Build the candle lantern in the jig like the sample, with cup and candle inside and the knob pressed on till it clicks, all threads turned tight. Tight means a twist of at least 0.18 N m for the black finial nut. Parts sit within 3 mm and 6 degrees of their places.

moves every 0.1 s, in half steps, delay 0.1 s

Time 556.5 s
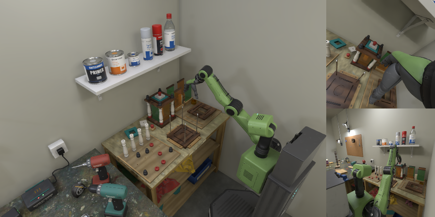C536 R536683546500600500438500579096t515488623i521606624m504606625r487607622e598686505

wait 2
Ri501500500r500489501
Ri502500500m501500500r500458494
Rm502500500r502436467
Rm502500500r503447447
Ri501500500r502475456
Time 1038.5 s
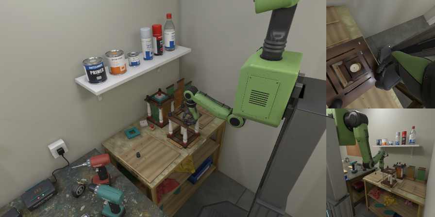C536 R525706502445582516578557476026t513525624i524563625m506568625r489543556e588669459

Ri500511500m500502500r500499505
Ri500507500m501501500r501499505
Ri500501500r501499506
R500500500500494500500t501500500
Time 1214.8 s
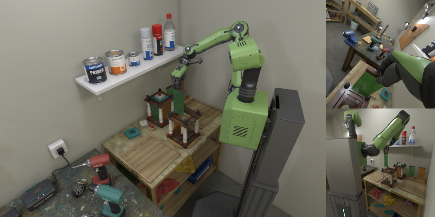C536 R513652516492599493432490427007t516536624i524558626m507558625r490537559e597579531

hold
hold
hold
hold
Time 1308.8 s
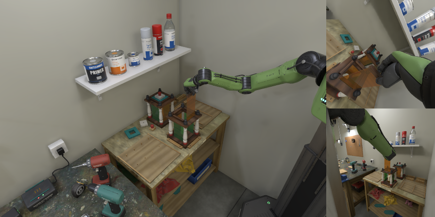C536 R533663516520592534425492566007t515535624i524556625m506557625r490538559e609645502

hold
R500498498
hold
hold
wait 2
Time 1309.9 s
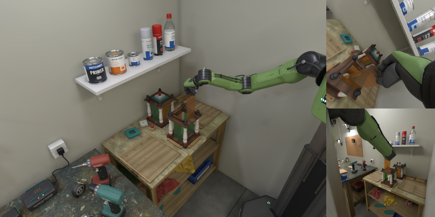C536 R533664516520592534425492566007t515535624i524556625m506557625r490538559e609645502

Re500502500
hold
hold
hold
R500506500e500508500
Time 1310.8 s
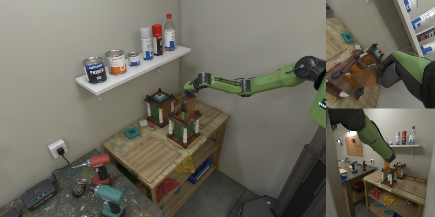C536 R533670516520592533425492566007t515535624i524556625m506557625r490538559e609650502

R500550500e502546500
R500544498e500544500
R500540498e500542500
R500540498e500542500
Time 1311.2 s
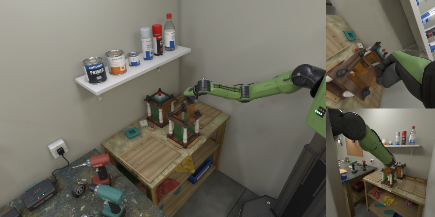C536 R533680516520592533425492566007t515535624i524556625m506557625r490538559e610659502

R500540500e500542500
R500542500e500542500
R500540500e500542500
R500540498e500542500
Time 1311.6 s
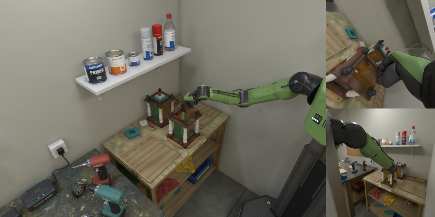C536 R533689516520592533425492566007t515535624i524556625m506557625r490538559e610668502

R500538498e500542500
R500538498e500542500
R500532500e498540500
R500520500e496528502
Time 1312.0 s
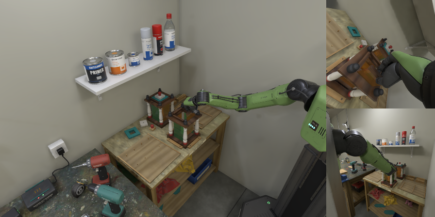C536 R533698515520592533425492566007t515535624i524556625m506556625r490538559e610677502

hold
hold
hold
hold
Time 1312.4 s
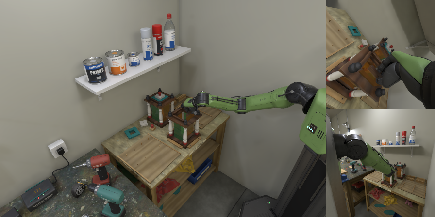C536 R533699516520592534425492566007t515535624i524556625m506557625r490538559e609681502

hold
R500504500
R502514500e500516500
R502530498e500532500
R500542500e500542500
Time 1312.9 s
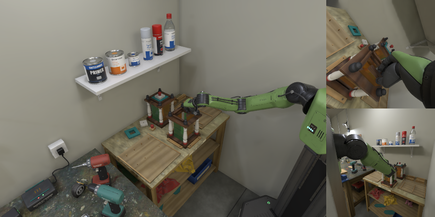C536 R533700516520592534425492566007t515535624i524556625m506557625r490538559e609682502

R498544500e500542500
R500538500e498540500
R502520498e498526500
hold
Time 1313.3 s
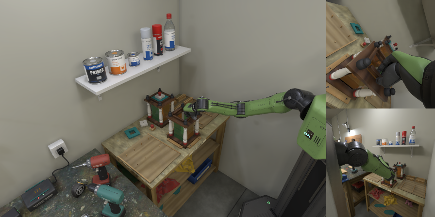C536 R533709516520592533425492566007t515535624i524556625m506556625r490538559e609691502

R500504500i499494498
hold
hold
hold
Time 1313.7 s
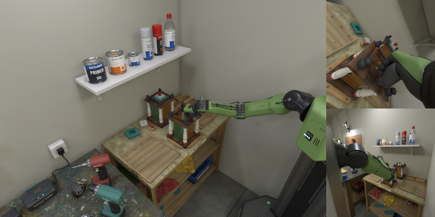C536 R533709515520592534425492566007t515535624i524557625m506556625r490538559e609691502

R500500500
R500494500i499496498e500492500
R500488500e500488500
hold
hold
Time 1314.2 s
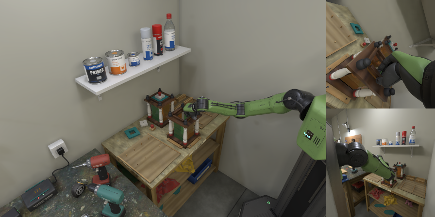C536 R533708516520592534425492566007t515535624i524558625m506557625r490538559e609690502

hold
Ri499494498
hold
hold
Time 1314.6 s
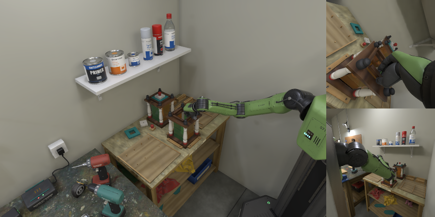C536 R533708515520592534425492566007t515535624i524558625m506557625r490538559e609690502

R500500500
R500502500
R500504500
hold
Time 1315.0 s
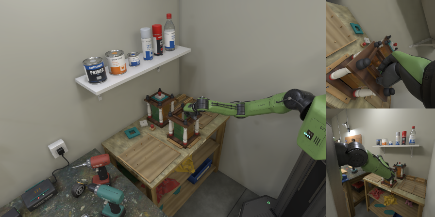C536 R533708516520592534425492566007t515535624i524558625m506557625r490538559e609690502

R500502500500502498500
hold
R500500500500500500500
hold
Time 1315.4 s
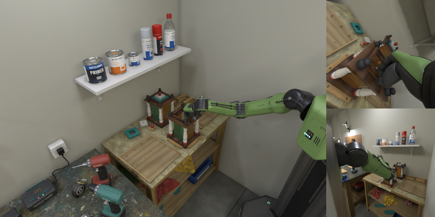C536 R533709516521592533426493567007t515535624i524558625m506557625r490538559e609690502

R500498500
hold
hold
hold
R500496500
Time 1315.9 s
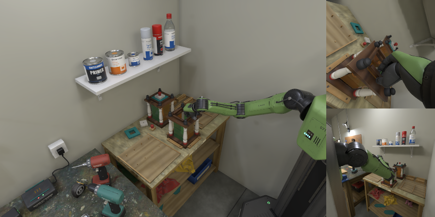C536 R533709516521592533425493566007t515535624i524558625m506557625r490538559e609690502

R500490500e500490500
R500484500e500484500
Re502486500
R502496500
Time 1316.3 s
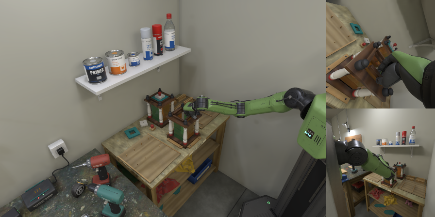C536 R533706516521592533425493566007t515535624i524558625m506557625r490538559e609688502

hold
hold
R500502500
R500506498500498500500
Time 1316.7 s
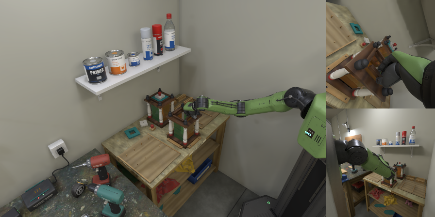C536 R533707516521592533425493566007t515535624i524558625m506557625r490538559e609688502

R500508498
R500508500500498500500
hold
hold
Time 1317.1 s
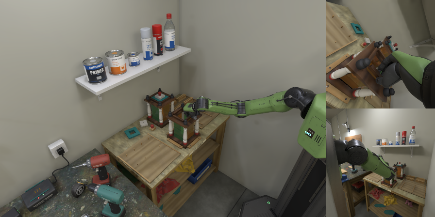C536 R533708516521592534425493565007t516535624i524558625m506557625r490538559e610688502

hold
hold
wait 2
R502500500502498500500
hold
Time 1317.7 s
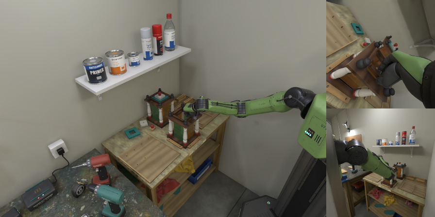C536 R533708516521592534425493565007t516535624i524558625m506557625r490538559e610688502

hold
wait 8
R500500500
hold
hold
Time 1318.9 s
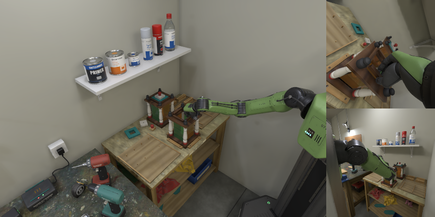C536 R533708516520592534424493565007t516535624i524558625m506557625r490538559e610688502

R500500498
hold
hold
hold
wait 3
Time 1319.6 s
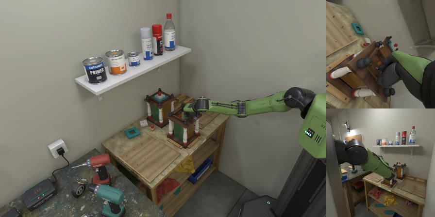C536 R533709516520592534424493565007t516535624i524558625m506557625r490538559e610688502

hold
R500500500500500498500
hold
R498500500
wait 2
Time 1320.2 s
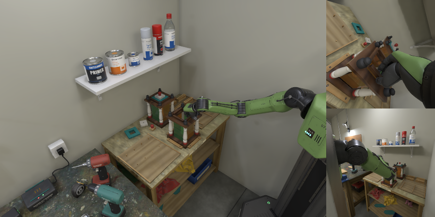C536 R533709516521592534424493564007t516535624i524558625m506557625r490538559e610688502

hold
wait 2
R500500500
R500506500e500508500
R500510500e500512500
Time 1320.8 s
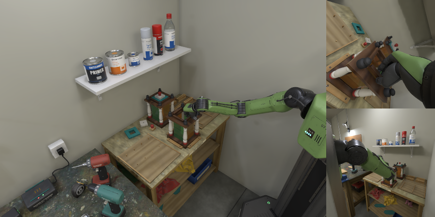C536 R533709516521592534424493564007t516535624i524558625m506557625r490538559e610689502

hold
Ri499496499
hold
hold
R500502500
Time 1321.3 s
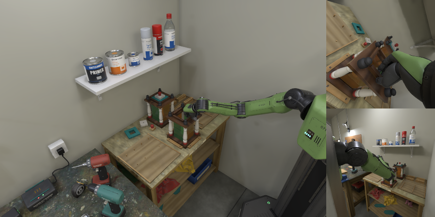C536 R533709516521592534424493564007t516535624i524558625m506557625r490538559e610690502

R500496500e502492500
R500492500e502488500
R500492500
hold
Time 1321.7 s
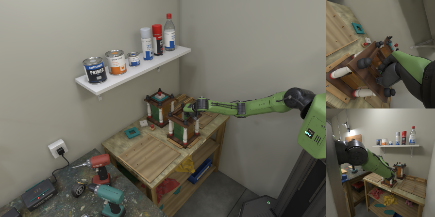C536 R533709516521592534424493564007t516535624i524558625m506557625r490538559e610688502

hold
hold
hold
R502498500502498500500
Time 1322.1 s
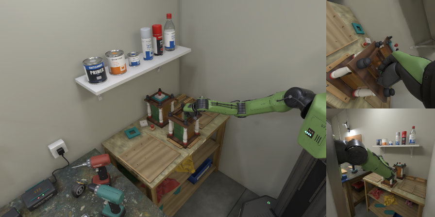C536 R533708516521592534424494564007t516535624i524558625m506557625r490538559e610688502

hold
hold
hold
hold
hold
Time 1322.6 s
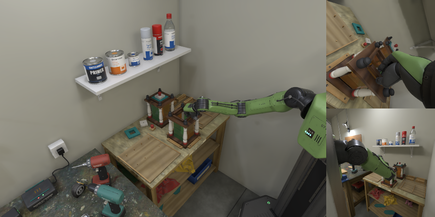C536 R533708516521591535423493564007t516535624i524558625m506557625r490538559e610688502

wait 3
R500500500500502500500
R500500500498502500500
R500500500498502502500
R500500500
R500500500
